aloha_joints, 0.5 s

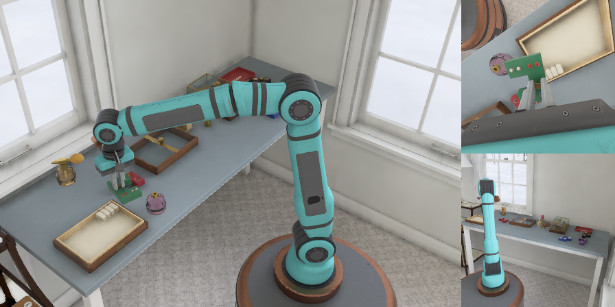R joints -64 7 98 0 75 55, 348 594 907, 1 0 -100, -16 99 0, 13. Base. Camera -862 846 1956, 70 -38 -61, -46 -89 2
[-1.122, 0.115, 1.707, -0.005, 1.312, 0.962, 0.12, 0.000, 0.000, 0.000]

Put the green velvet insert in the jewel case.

[-1.239, 0.266, 1.617, 0.001, 1.246, 0.823, 0.00, 0.000, 0.000, 0.000]
